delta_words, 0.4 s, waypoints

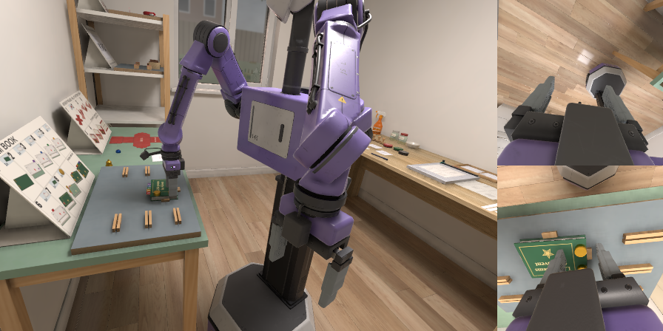R -242 468 844, 0 100 0, 42 0 -91, 60. L 113 298 305, 0 100 0, -62 0 78, 94. Base. Camera 1294, 4 38 92, 99 -10 0

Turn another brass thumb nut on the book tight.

R left 21 up 54 away 11 ccw 18 close 1 L right 0 B500500500
